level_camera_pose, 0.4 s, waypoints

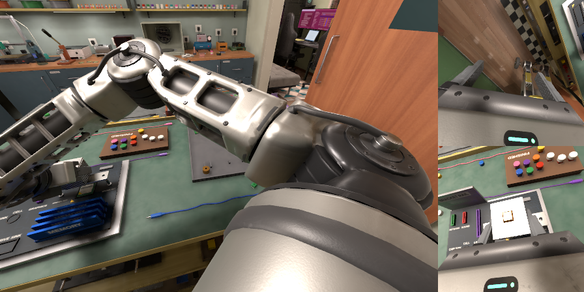R -395 337 287, -23 68 70, 95 0 31, 56. L -499 121 -204, 0 100 0, 57 0 82, 110. Base. Head -55 40. Camera 438, 0 64 77, 100 0 0
R401584322477568570595500531056 L375530199500600500557500582110 B500500500 E500500

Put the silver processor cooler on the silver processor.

R401587322476568570595500532046
